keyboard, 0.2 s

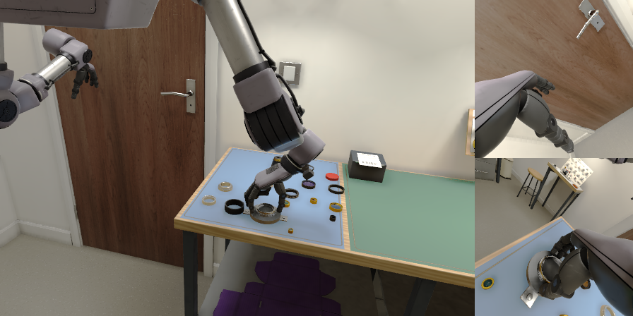R 108 517 821, 0 100 -1, -100 0 0, 64, tips 15 7 124, 24 87 125, 5 86 125, -11 40 66, -27 38 59. L -545 274 1187, -25 94 24, -23 18 -96, 96, tips 15 12 123, 26 -105 124, 5 -106 125, -16 -106 122, -40 -102 103. Base. Camera 544, 2 40 92, 100 -5 0

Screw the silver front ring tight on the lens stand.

R> x10 thumb 0 5 0 index -1 -4 0 middle 0 -5 0
